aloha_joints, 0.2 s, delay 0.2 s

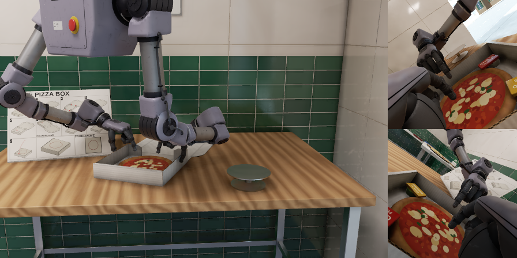R joints -1 0 80 -129 104 68, 291 -39 60, -14 31 -94, -38 86 34, 55, tips 15 -3 124, 24 90 126, 5 44 75, -11 40 66, -27 38 60. L joints -36 17 103 -100 54 83, 216 130 59, 14 -31 -94, -39 86 -34, 55, tips 14 3 124, 24 -90 126, 5 -43 74, -11 -40 66, -27 -38 59. Torso joints 568. Base. Camera -685 -1024 506, 73 64 -24, 66 -75 0
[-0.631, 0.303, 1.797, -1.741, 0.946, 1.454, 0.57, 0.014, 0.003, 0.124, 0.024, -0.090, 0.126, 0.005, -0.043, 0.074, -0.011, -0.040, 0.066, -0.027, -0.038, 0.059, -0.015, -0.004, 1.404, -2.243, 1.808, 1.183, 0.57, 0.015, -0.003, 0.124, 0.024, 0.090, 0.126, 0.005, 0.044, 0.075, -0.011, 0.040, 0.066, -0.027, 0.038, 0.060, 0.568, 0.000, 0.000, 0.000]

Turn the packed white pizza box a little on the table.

[-0.630, 0.308, 1.818, -1.748, 0.976, 1.456, 0.42, 0.016, -0.007, 0.125, 0.024, -0.090, 0.125, 0.005, -0.043, 0.075, -0.011, -0.039, 0.066, -0.027, -0.038, 0.059, -0.063, 0.006, 1.471, -2.211, 1.795, 1.219, 0.42, 0.015, 0.007, 0.125, 0.025, 0.090, 0.126, 0.005, 0.043, 0.074, -0.011, 0.040, 0.067, -0.027, 0.038, 0.059, 0.567, 0.000, 0.000, 0.000]
